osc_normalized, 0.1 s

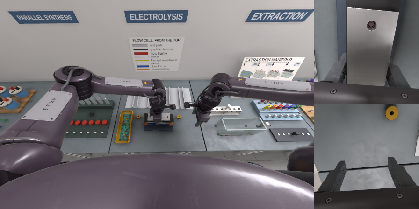R 392 -231 970, 0 0 -100, 100 0 0, 70. L 417 -4 914, 0 -1 -100, -100 2 0, 57. Base. Head 0 57. Camera 127 -2 1547, 54 0 -84, 0 -100 0

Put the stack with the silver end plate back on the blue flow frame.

[0.000, 0.000, 0.000, 0.000, 0.000, 0.000, -0.28, -0.003, 0.001, -0.009, 0.000, 0.000, 0.000, 0.12, 0.000, 0.000, 0.000, 0.000, 0.000]
